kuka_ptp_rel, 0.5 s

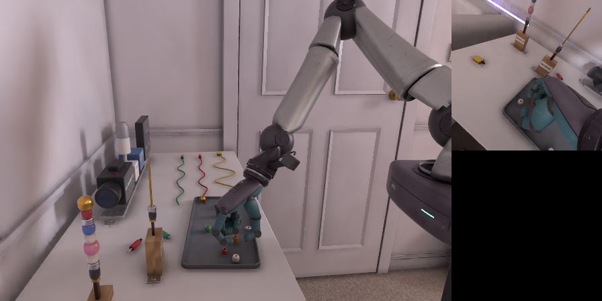R joints 54 54 47 119 -32 0 -11, 482 15 34, -9 24 -97, 94 34 0, 12, tips 18 28 106, 18 66 107, 6 43 74, -10 40 66, -21 39 60. Torso joints 627. Base. Camera 507 572 401, 1 -96 -28, -100 -1 0

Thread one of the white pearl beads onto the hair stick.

PTP_REL {A1 -4.18, A2 1.43, A3 -3.32, A4 -1.08, A5 0.52, A6 -2.72, A7 0.28}
GRIP(12.0)
